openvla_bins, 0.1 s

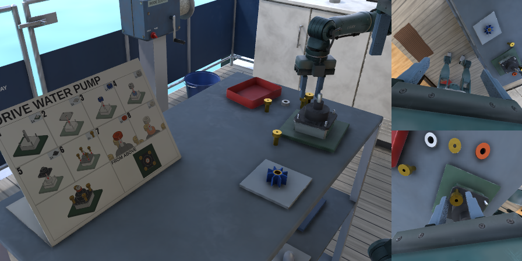R 361 -117 1223, 0 85 53, 100 -2 4, 38. L 333 -117 650, -1 85 53, -9 -53 85, 110. Base. Camera 1510, 1 -85 -53

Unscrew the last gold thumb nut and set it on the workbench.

128 128 128 127 161 149 36 128 128 128 128 128 128 255 128 128 128
